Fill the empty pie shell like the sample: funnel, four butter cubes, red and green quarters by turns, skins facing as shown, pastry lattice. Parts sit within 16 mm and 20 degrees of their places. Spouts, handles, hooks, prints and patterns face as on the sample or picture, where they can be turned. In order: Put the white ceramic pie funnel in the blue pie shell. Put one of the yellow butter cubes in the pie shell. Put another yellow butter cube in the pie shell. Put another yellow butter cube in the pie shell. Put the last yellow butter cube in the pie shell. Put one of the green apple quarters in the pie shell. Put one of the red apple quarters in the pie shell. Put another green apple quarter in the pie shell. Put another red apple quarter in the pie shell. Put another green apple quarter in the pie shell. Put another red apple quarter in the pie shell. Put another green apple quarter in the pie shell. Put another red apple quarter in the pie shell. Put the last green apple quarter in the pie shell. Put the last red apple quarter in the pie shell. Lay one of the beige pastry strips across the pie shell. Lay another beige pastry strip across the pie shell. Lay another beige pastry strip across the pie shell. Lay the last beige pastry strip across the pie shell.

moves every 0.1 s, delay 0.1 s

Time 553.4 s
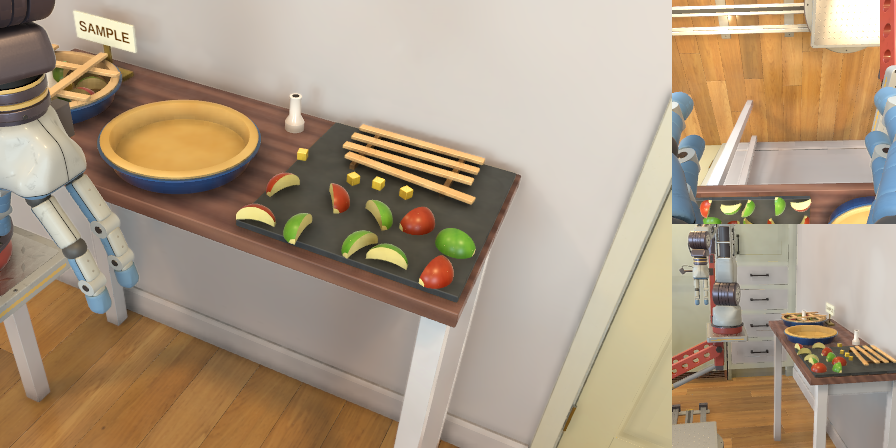C537 R442604365500600501409500542126t518426647i518574647m482574647r482426647e380505426

hold
B500495500
B500481500
B500466500
B500457499
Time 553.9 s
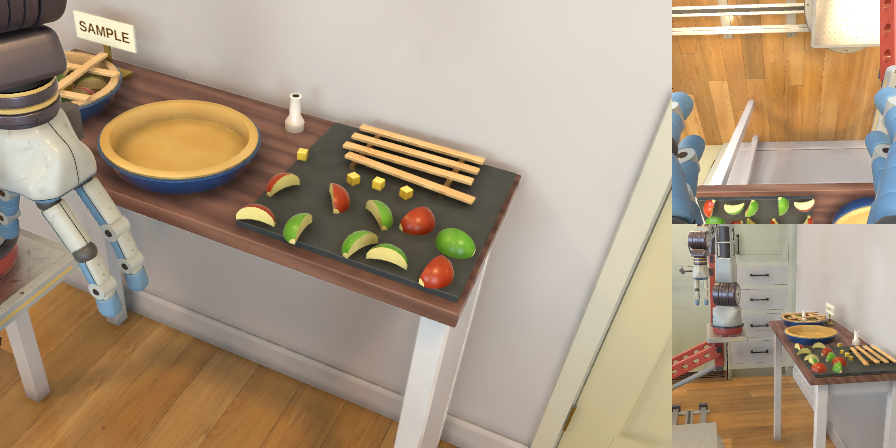C537 R446604363500600500409500542126t518426647i518574647m482574647r482426647e382505424

B500458499
B500469500
B500486500
hold
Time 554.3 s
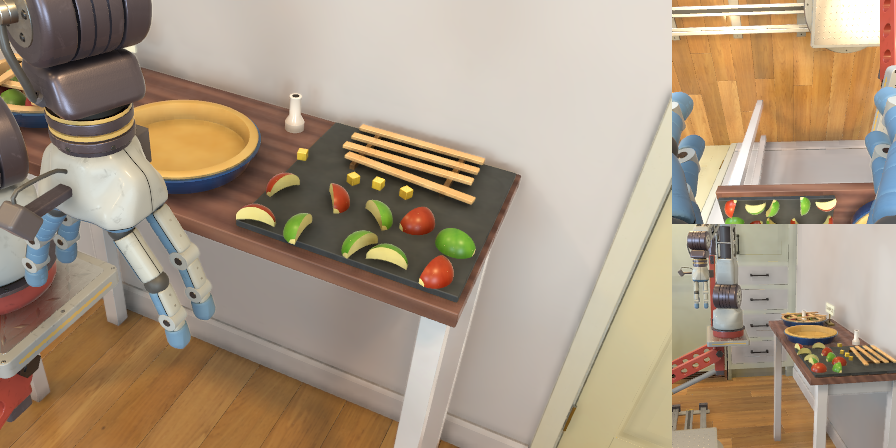C537 R461604356500600501409500542126t518426647i518574647m482574647r482426647e398505417

hold
hold
hold
hold
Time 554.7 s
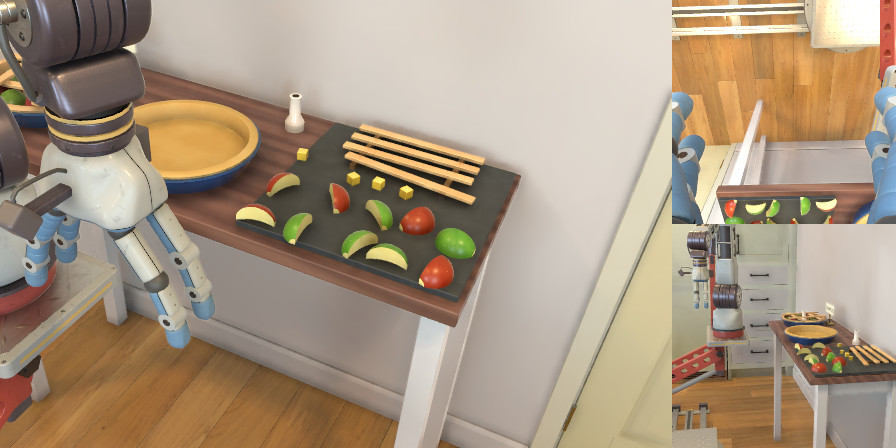C537 R460604356500600501409500543126t518426647i518574647m482574647r482426647e398505417

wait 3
R500499500e500505503
Re500509505
Re500510506
Re500510506
Re500512506
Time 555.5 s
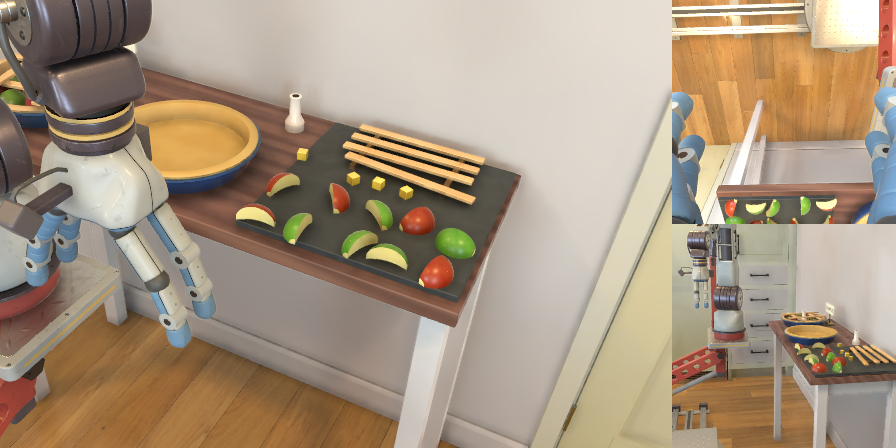C537 R460604356500600501409500542126t518426647i518574647m482574647r482426647e398508419

Re500514507
Re500516507
Re501517508
Re501518507
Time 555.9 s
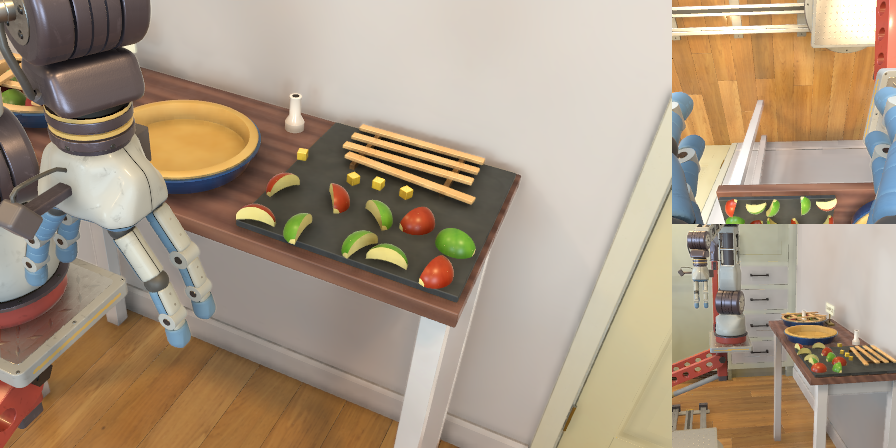C537 R460604356500600501409500542126t518426647i518574647m482574647r482426647e398513422

Re501519507
Re501520507
Re501521507
Re501521506
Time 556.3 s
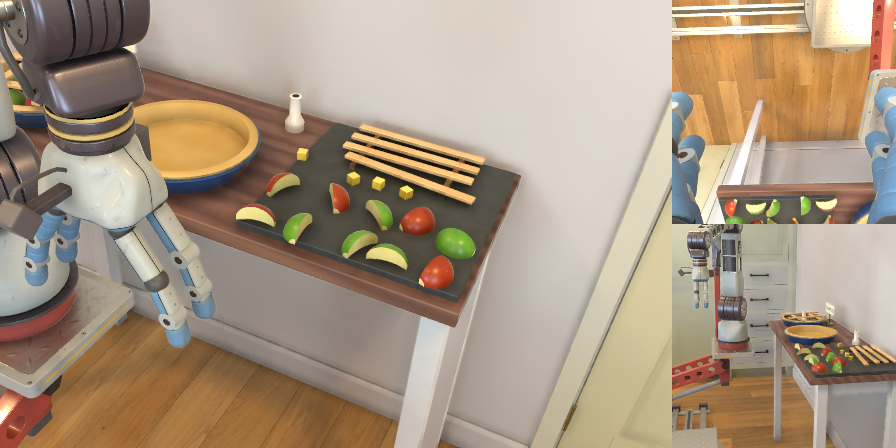C537 R460604356500600501409500542126t518426647i518574647m482574647r482426647e399522425

Re501521505
Re501521505
Re502521504
Re502521504
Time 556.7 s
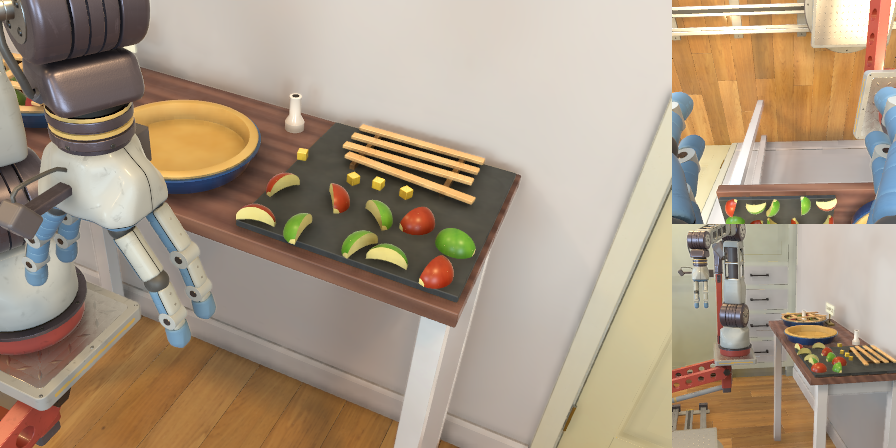C537 R460604356500600501409500542126t518426647i518574647m482574647r482426647e399531427

Re502521503
Re502521502
Re502521502
Re502521501
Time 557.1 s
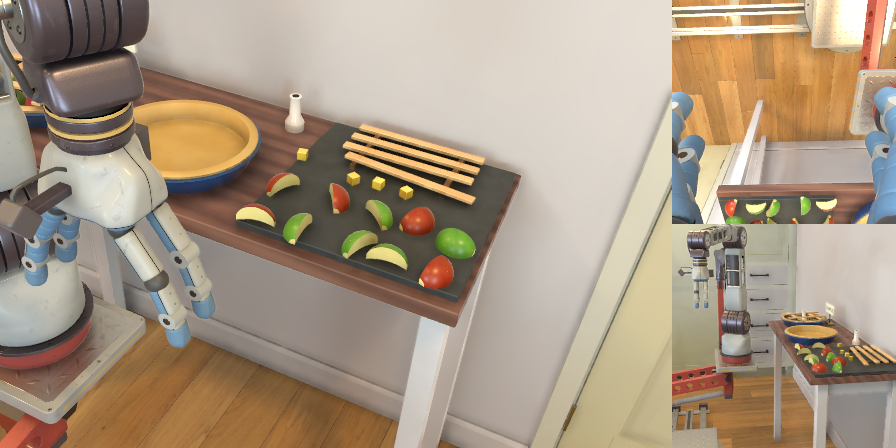C537 R460604356500600501409500542126t518426647i518574647m482574647r482426647e400540429

R499500500e502521501
Re502521500
Re502521499
Re503521498
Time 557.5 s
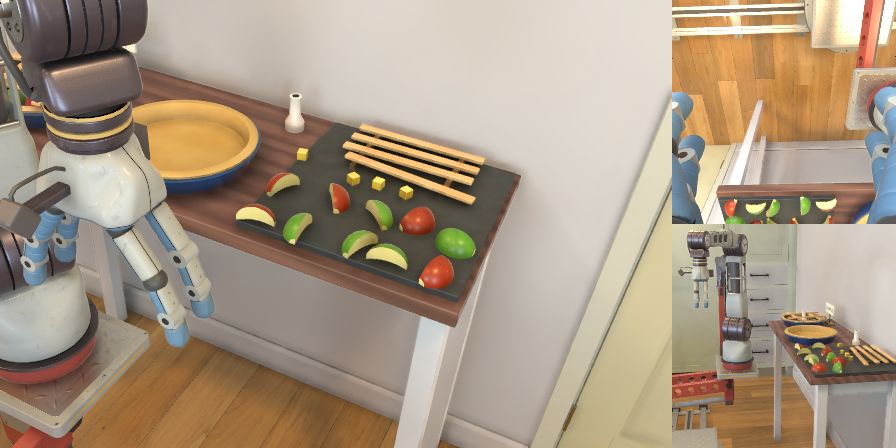C537 R460604356500600501409500542126t518426647i518574647m482574647r482426647e401549429

Re503520498
R500501500e502517498
Re502513498
Re501511498
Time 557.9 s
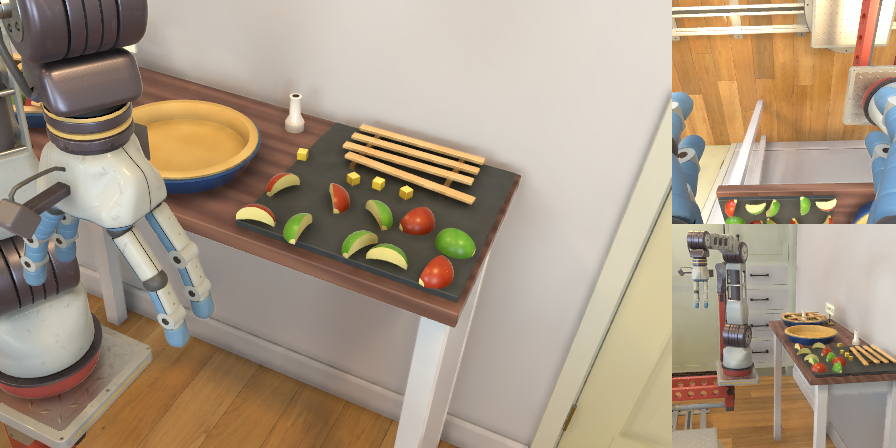C537 R460604356500600500409500542126t518426647i518574647m482574647r482426647e402557428

Re501509498
hold
Re501505499
R500501500
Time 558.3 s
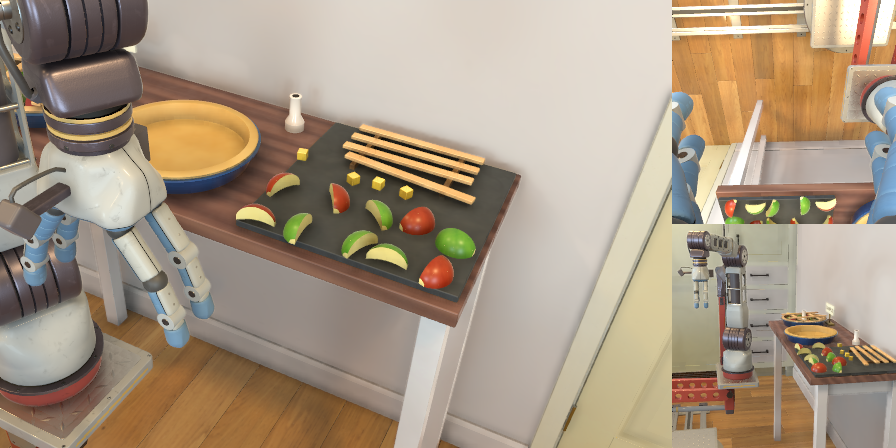C537 R460604356500600501409500542126t518426647i518574647m482574647r482426647e402561428

hold
hold
hold
R501502509500498500500t500502500i500498500m500498500r500502500
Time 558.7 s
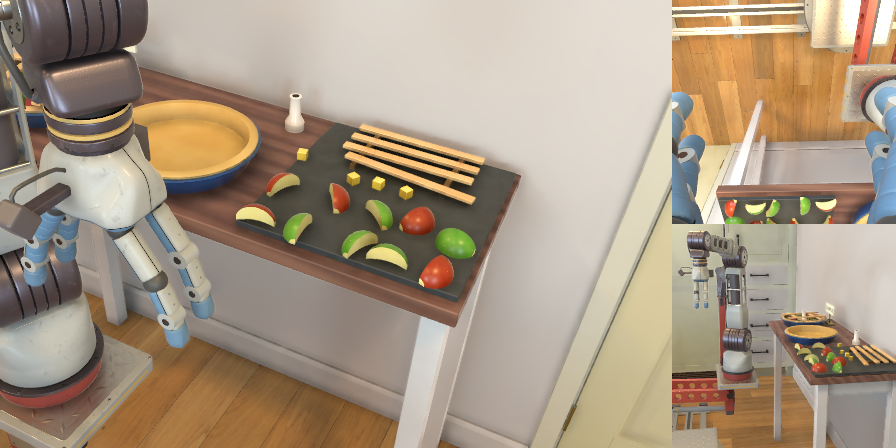C537 R460604356500600501409500542126t518426647i518574647m482574647r482426647e402562428

R502504519500495500500t500505500i500495500m500495500r500505500
R504506532500490500500t500509500i500492500m500492500r500508500
R506508543500487500500t500510500i500490500m500490500r500510500
R506509551500485500500t500510500i500489500m500489500r500511500
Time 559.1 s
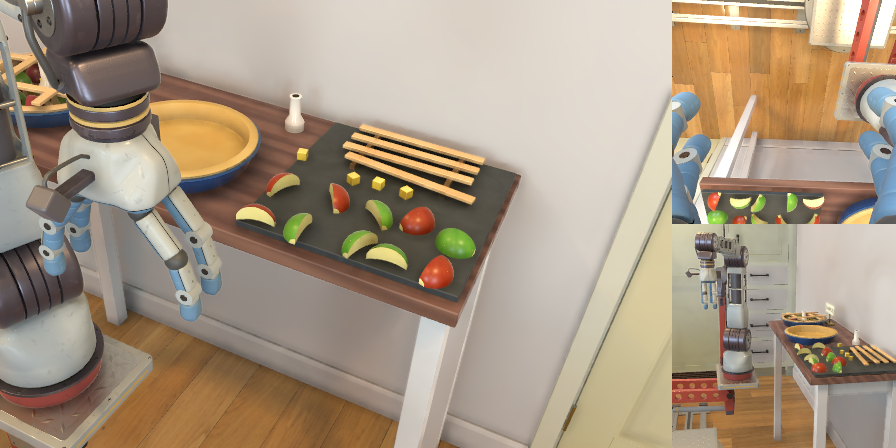C537 R462606366500600500405500532118t518433647i518567647m482567647r482433647e399562432

R506509553500485500500t500507500i500489500m500489500r500511500
R507509552501485500500t500506500i500489500m500489500r500511500
R505507538501488500500t500505500i500489500m500489500r500511500
R502503517t500506500i500489500m500489500r500511500
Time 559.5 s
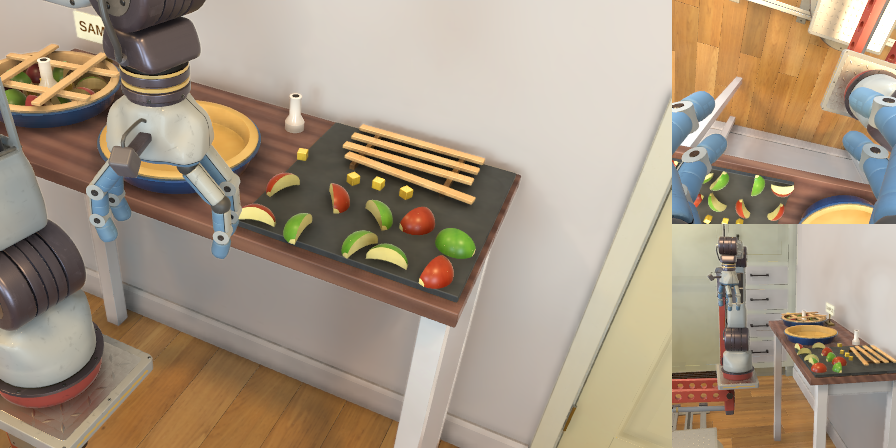C537 R465610388499600500401499511094t518443647i518554647m482554647r482446647e388563439

Rt500507500i500489500m500489500r500511500
Rt500508500i500489500m500489500r500511500
Rt500508500i500489500m500489500r500511500
Rt500509500i500489500m500489500r500511500
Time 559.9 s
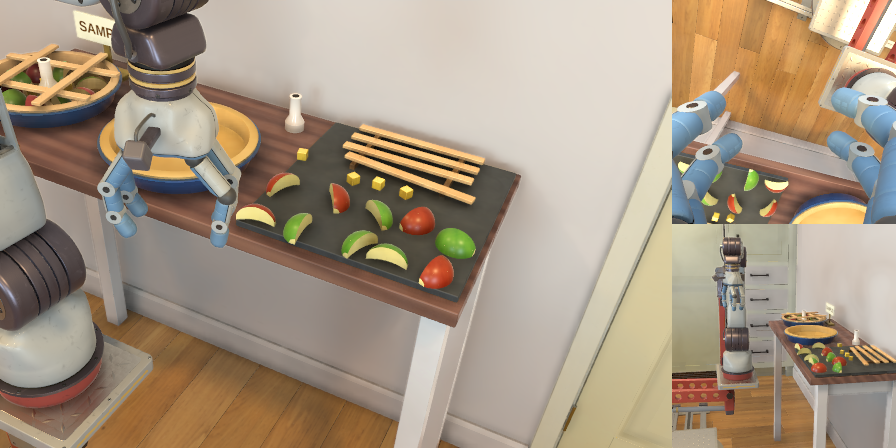C537 R465610390500600500400499508073t518452647i518541647m482541647r482459647e386563439

Rt500509500i500495500m500495500r500505500
Rt500509500i500495500m500495500r500505500
Rt500509500
Rt500505500
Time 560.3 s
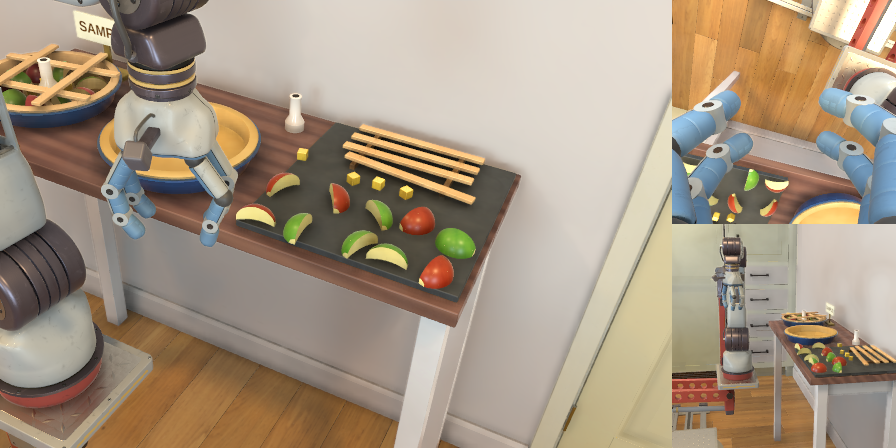C537 R465610390500600501400500509054t518463647i518533647m482533647r482467647e386563439

hold
R502501502500499500500t500502500
R508502507500497500500t500503500
R517503514500494500500
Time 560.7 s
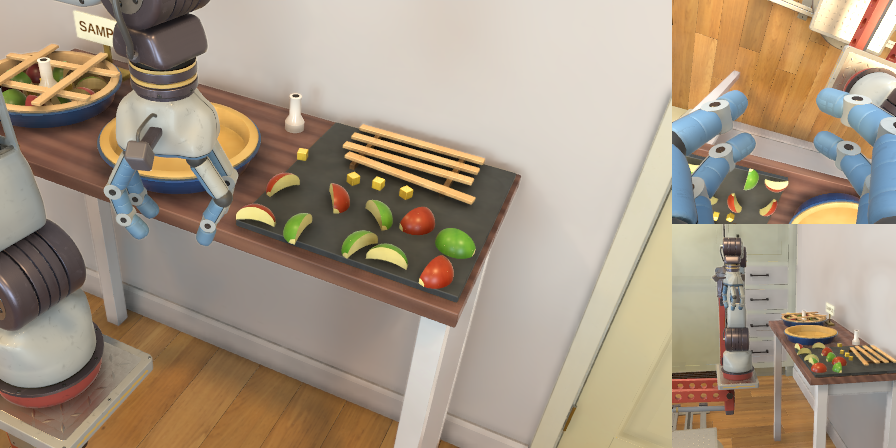C537 R466610391500600501400500507048t518467647i518532647m482532647r482468647e386563439

R527505523500491500500
R534508531500488499500
R536509537500486499500
R535509540501486500500
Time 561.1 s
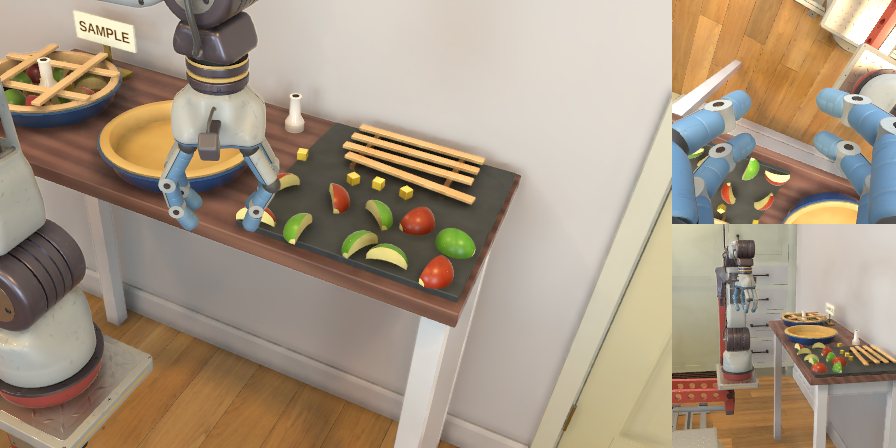C537 R478613401500600500400500493046t518469647i518532647m482532647r482468647e390562435

R533509543501486500500
R530510545501485499500
R526511548501485499500
R522511549500486499500
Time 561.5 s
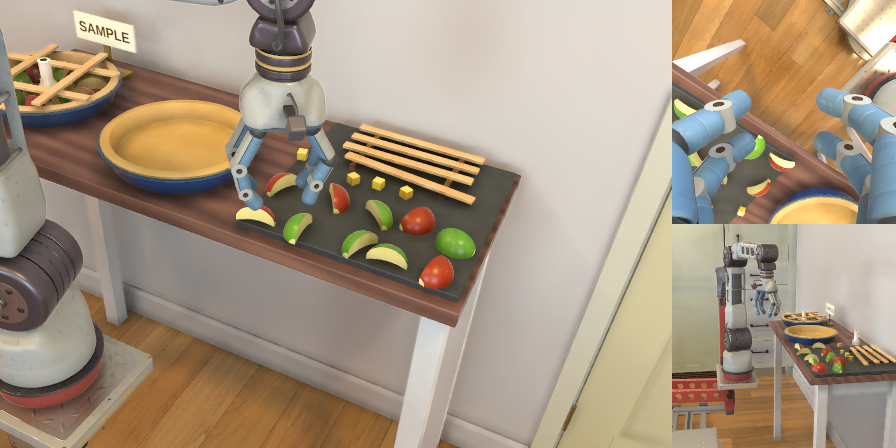C537 R492617420500600500404500471046t518469647i518532647m482532647r482468647e398562431

R519511551500486499500
R515510552501485500500
R511511552501485500500
R506511553501486500500
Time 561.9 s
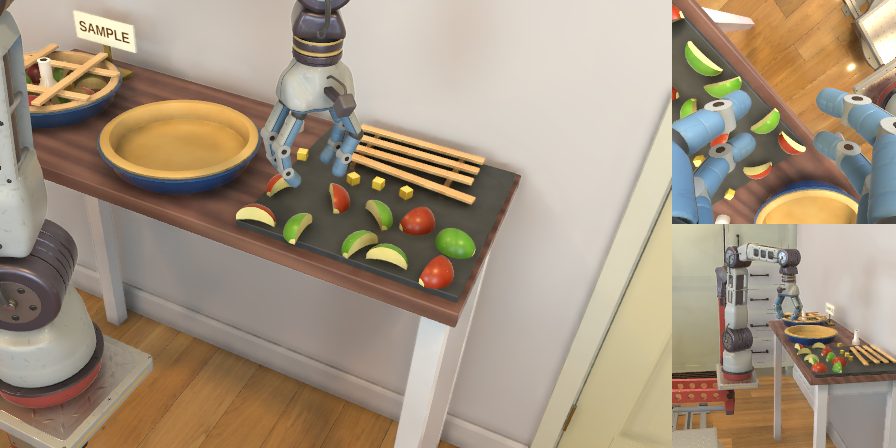C537 R500621441500600500413500451046t518469647i518531647m482532647r482468647e406562431

R502511553501486500500
R500511553501486500500
R496511553501485499500
R493511554501485499500
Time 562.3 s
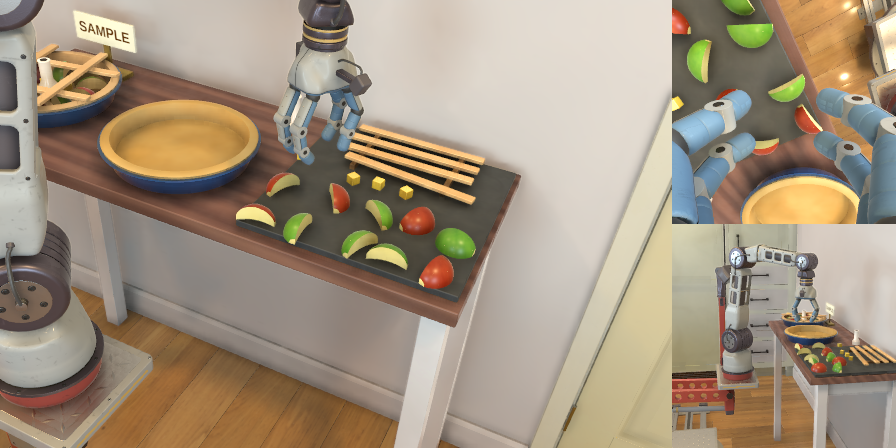C537 R502626464500600500425500434046t518469647i518531647m482532647r482468647e412562434

R490510553501486500500
R488511552501486500500
R485511552501486500500
R483510551500486500500
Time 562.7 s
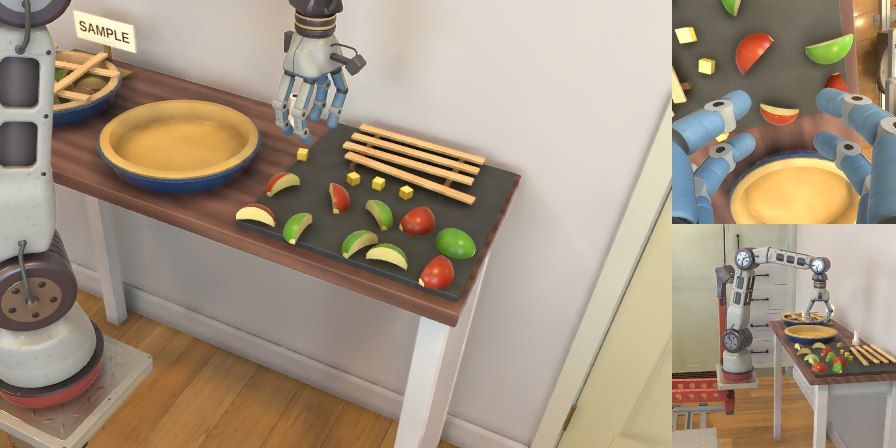C537 R498631487501600500441500419046t518469647i518531647m482532647r482468647e416563439

R481510550500485500500
R480509549501485500500
R480509547501486500500
R480508542501488500500
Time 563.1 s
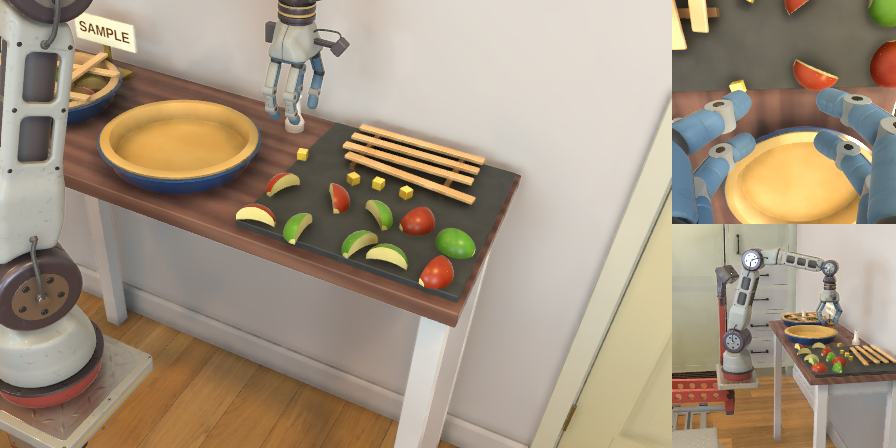C537 R490635509501600500460500408046t518469647i518531647m482532647r482468647e419565446

R484507532500491501500
R490504520500494501500
R496502509
hold
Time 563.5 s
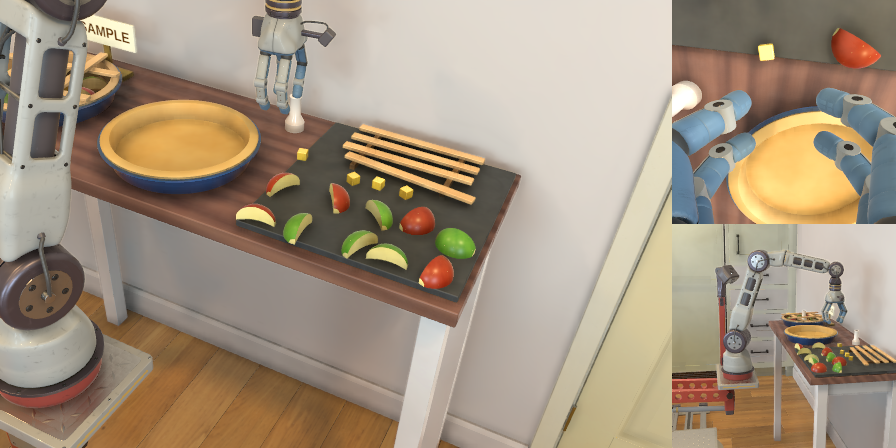C537 R485637521500600500471500404046t518469647i518531647m482532647r482468647e421566452

R500500500501500500500
hold
hold
R501502507500498500500
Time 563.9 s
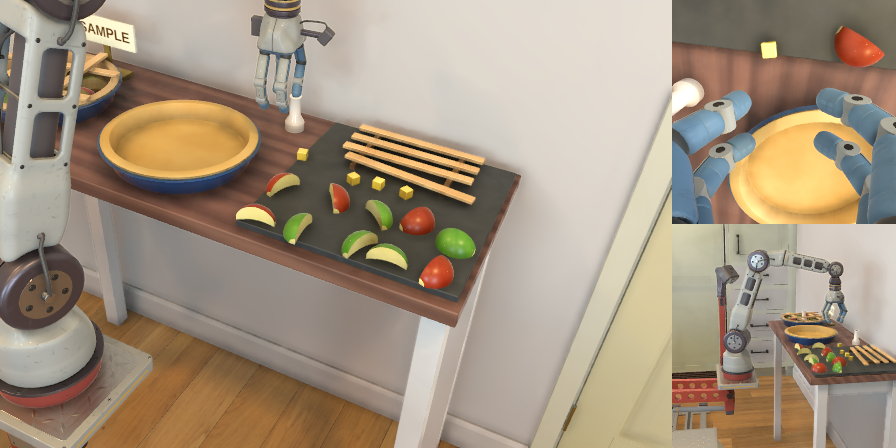C537 R485637521500600500472500404046t518469647i518531647m482532647r482468647e421566452

R502504517500495500500
R504507530500491500500
R505508540500488500500
R506511547500486500500
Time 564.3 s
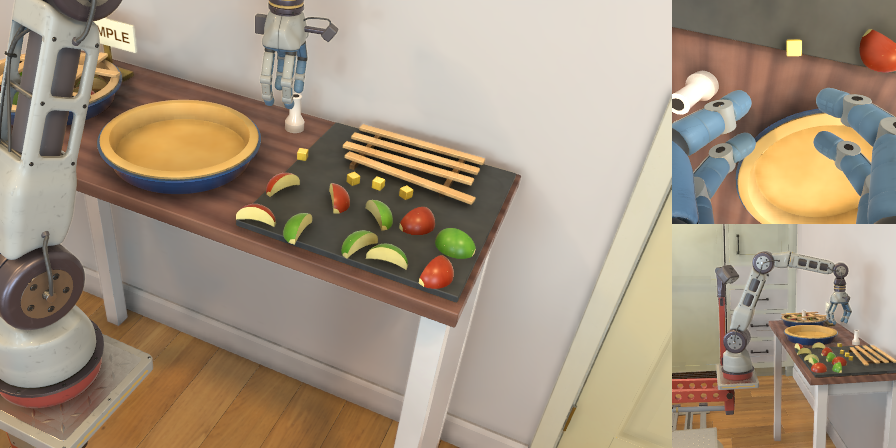C537 R486639531500600500481500402046t518469647i518531647m482532647r482468647e424568457

R506512549500485500500
R506514548500486500500
R505515543500487500500
R504515530500491500500
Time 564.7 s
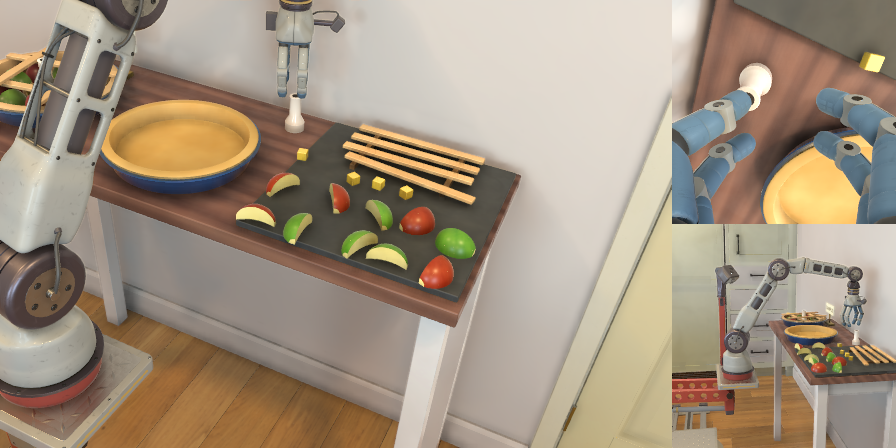C537 R489645551500600499502499400046t518469647i518531647m482532647r482468647e432576473

R502513517501495500500
R501507507
hold
R500500500
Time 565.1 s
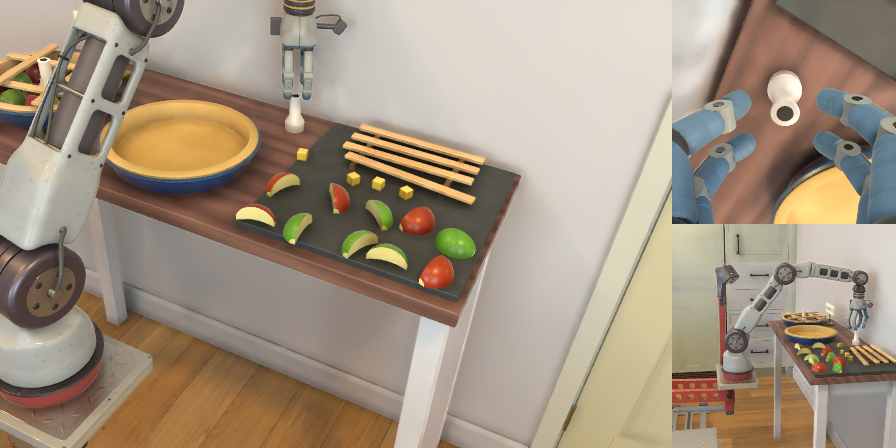C537 R490649558500600500509500400046t518469647i518531647m482531647r482468647e436582481

hold
R500502500
R500510500
R500519499
R500525500
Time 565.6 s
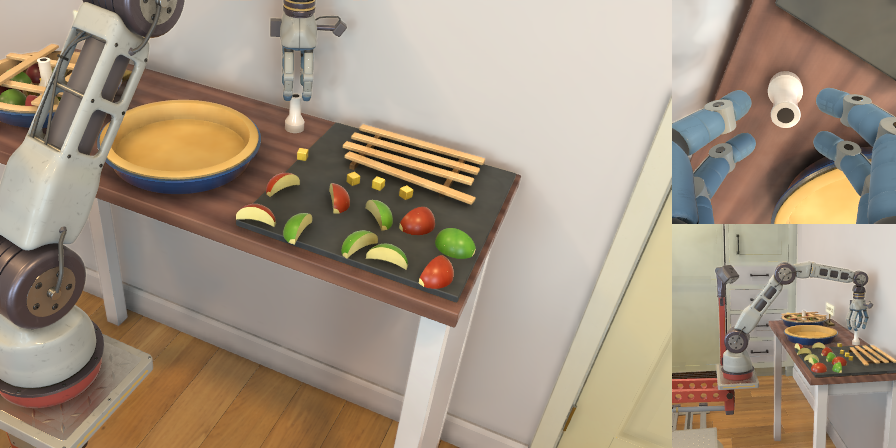C537 R490651558500600500509500400046t518469647i518531647m482531647r482468647e436582481

R500527500
R499527500
R500524500t500503500i500497500m500497500r500503500
R500518500t500506500i500494500m500494500r500506500
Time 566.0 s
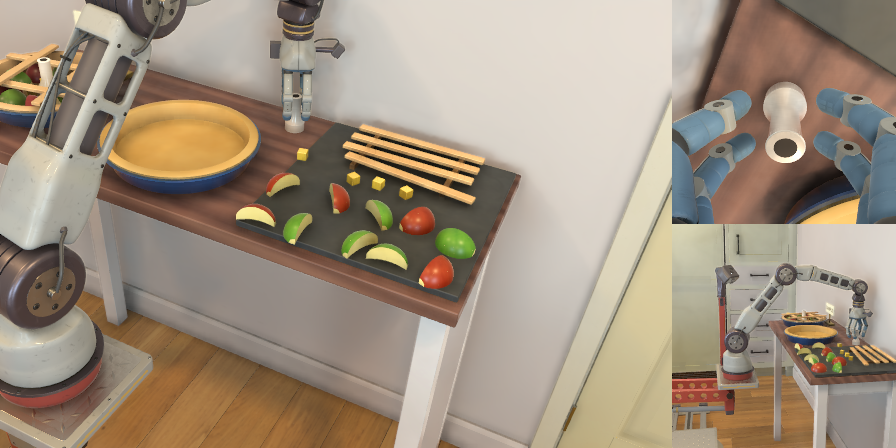C537 R490662558500600500509500400046t518469647i518531647m482531647r482468647e437582482

R500513500t500509500i500491500m500491500r500509500
R500507500t500511500i500489500m500489500r500511500
R500505500t500511500i500488500m500488500r500512500
Rt500506499i500494499m500494499r500506499
